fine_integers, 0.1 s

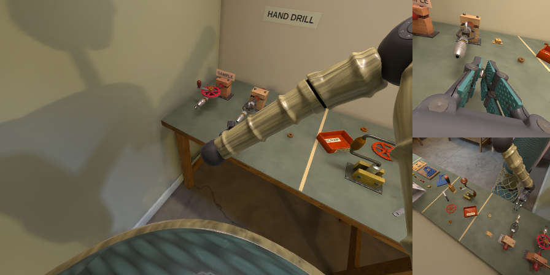R 661 146 857, 93 -15 -33, -20 -97 -12, 11. Base. Camera 121 37 1389, 60 32 -73, 47 -88 0
66139,14635,85736,25149,-3583,18116,1067,0,0,0

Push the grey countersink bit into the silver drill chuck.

63983,17264,85619,23719,-2481,19762,0,-1,1,0
